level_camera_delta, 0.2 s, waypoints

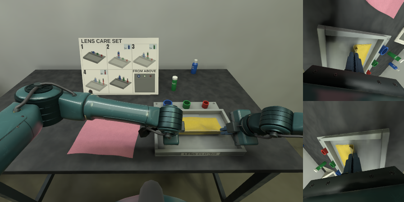R 284 450 337, -14 86 49, 1 50 -87, 2. L 74 450 337, 14 87 48, -1 -48 88, 2. Base. Head 0 41. Camera 499, 0 66 75, 100 0 0

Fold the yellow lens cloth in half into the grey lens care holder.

R500514486510500500503 L500514486510500500502 B500500500
